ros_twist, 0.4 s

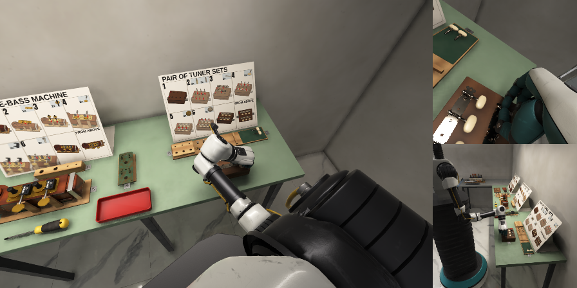R 348 -411 47, 7 -10 -99, -39 -92 7, 0, tips 18 37 106, 19 52 108, 7 45 65, -10 42 58, -22 41 52. Base. Head -38 52. Camera 50 -51 747, 49 -38 -78, -62 -79 0

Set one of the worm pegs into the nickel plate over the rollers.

twist: {linear: {x: -0.002, y: 0.000, z: -0.015}, angular: {x: 0.00, y: 0.00, z: 0.00}}
gripper: {position: 0.000}
thumb: {thumb_x: 0.000, thumb_y: 0.000, thumb_z: 0.000}
index: {index_x: 0.000, index_y: 0.000, index_z: 0.000}
middle: {middle_x: 0.000, middle_y: 0.000, middle_z: 0.000}
ring: {ring_x: 0.000, ring_y: 0.000, ring_z: 0.000}
little: {little_x: 0.000, little_y: 0.000, little_z: 0.000}
cmd_vel: {linear: {x: 0.000, y: 0.000}, angular: {z: 0.000}}
head: {pan: 0.00, tilt: 0.00}
